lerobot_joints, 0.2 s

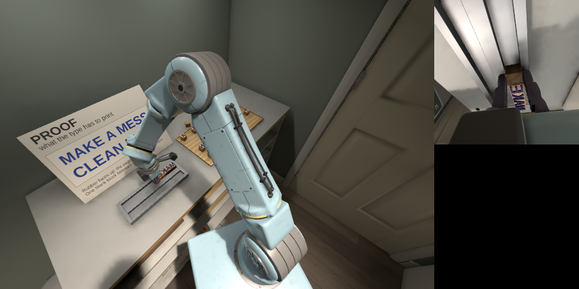R joints -18 36 27 116 -38 40 -67, 415 281 40, -1 0 -100, 87 50 -1, 25. Torso joints 461. Head -18 49. Camera 14 160 645, 63 -21 -75, -31 -95 0
{"j1.pos": -18.0, "j2.pos": 36.1, "j3.pos": 26.9, "j4.pos": 115.7, "j5.pos": -37.8, "j6.pos": 40.5, "j7.pos": -66.8, "grip.pos": 34, "t1.pos": 460.5, "pan.pos": -18.3, "tilt.pos": 48.8}

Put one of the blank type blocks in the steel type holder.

{"j1.pos": -18.0, "j2.pos": 36.2, "j3.pos": 26.9, "j4.pos": 115.7, "j5.pos": -37.8, "j6.pos": 40.3, "j7.pos": -66.7, "grip.pos": 55, "t1.pos": 460.4, "pan.pos": -18.3, "tilt.pos": 48.8}
